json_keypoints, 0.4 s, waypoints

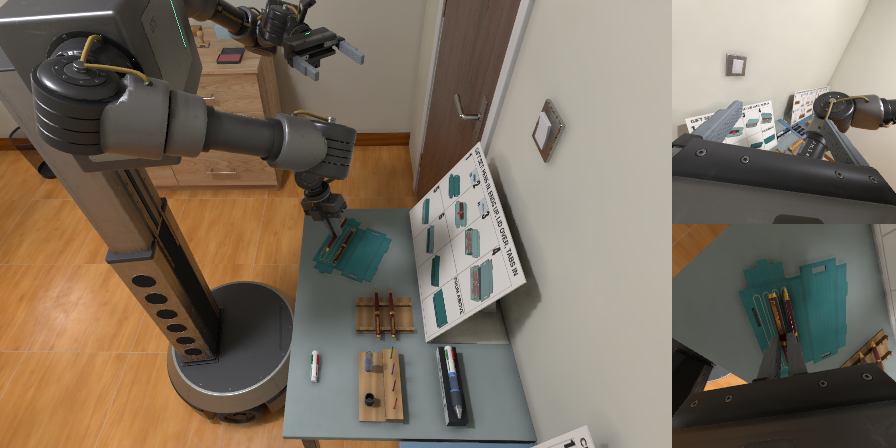R 414 -35 49, 28 -17 -94, 80 -50 33, 10. L 440 41 493, 54 -84 -7, -84 -54 6, 110. Camera 374 -772 923, 4 66 -75, 99 -10 -3
{"right": {"points": [380.0, -14.3, 162.6, 401.5, -27.2, 44.3, 425.7, -42.3, 54.2]}, "left": {"points": [376.1, 141.7, 501.4, 385.8, 5.7, 496.9, 495.0, 75.8, 489.1]}}

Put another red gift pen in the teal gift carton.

{"right": {"points": [384.4, -17.9, 149.6, 406.7, -31.3, 31.6, 429.3, -45.4, 40.8]}, "left": {"points": [376.0, 141.5, 501.4, 385.8, 5.4, 496.9, 494.9, 75.7, 489.2]}}
